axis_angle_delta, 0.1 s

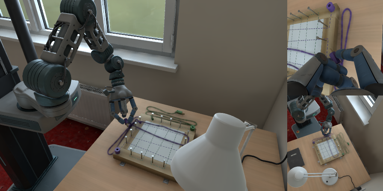R 422 84 62, 35 -53 -78, -43 65 -63, 0, tips 0 21 128, 14 0 156, 0 -19 96, -17 0 157. Base. Camera 670 -543 665, -21 79 -57, 97 25 0

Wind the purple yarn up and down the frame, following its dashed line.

position: -0.6 -2.4 -1.4; rotation: 0.49 0.87 -0.10 0.4; thumb: 0.0 0.8 -0.8; index: -1.2 0.0 -0.6; middle: 0.0 -0.5 0.0; ring: 1.3 0.1 -0.7
base: 0.0 0.0 0.0
